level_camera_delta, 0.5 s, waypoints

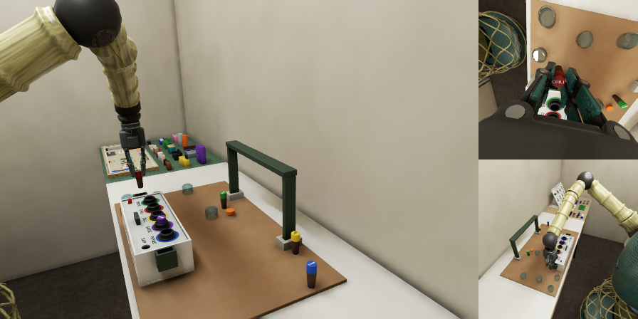R -378 360 1078, 1 100 -1, 95 -1 30, 22. Base. Camera 538, -1 30 95, 100 5 0

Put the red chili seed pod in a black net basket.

R586464340500500500499 B500500500
